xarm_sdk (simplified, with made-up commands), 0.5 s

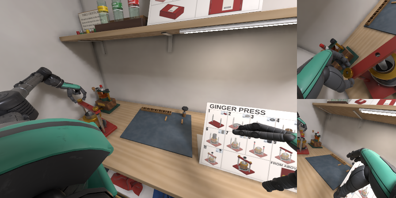R 374 1 272, -4 64 -77, 49 68 54, 96, tips 15 -12 123, 21 106 124, 4 106 125, -13 107 122, -28 104 102. L 161 823 223, 0 0 -100, -99 -14 0, 34, tips 16 -22 124, 24 -71 125, 6 -72 125, -9 -40 61, -21 -39 56. Base. Head 46 26. Camera 98 66 526, 59 64 -48, 71 -70 -5
right.set_servo_cartesian([374.5, 0.7, 271.6, 144.8, -20.2, 157.8])
right.set_gripper_position(850)
right.move_thumb(14.9, -12.0, 123.1)
right.move_index(21.1, 105.7, 124.2)
right.move_middle(4.0, 106.3, 125.3)
right.move_ring(-12.5, 106.7, 121.6)
right.move_little(-28.2, 104.4, 102.2)
left.set_servo_cartesian([160.5, 823.4, 223.1, -179.9, 0.2, -81.7])
left.set_gripper_position(302)
left.move_thumb(15.7, -22.2, 124.3)
left.move_index(23.7, -70.5, 125.4)
left.move_middle(6.4, -72.0, 125.4)
left.move_ring(-9.4, -39.7, 61.5)
left.move_little(-21.1, -39.4, 55.7)
base.move(0.0, 0.0, 0.0)
head.move(45.8, 25.9)

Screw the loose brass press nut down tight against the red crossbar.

right.set_servo_cartesian([374.4, 0.6, 271.7, 144.8, -20.2, 157.8])
left.set_servo_cartesian([160.4, 823.9, 223.1, -180.1, 0.2, -52.2])
left.set_gripper_position(313)
left.move_thumb(15.4, -21.3, 124.3)
left.move_index(23.7, -71.0, 125.4)
left.move_middle(6.4, -72.5, 125.4)
left.move_ring(-9.8, -40.0, 65.5)
left.move_little(-21.4, -38.6, 59.8)
head.move(45.6, 25.8)
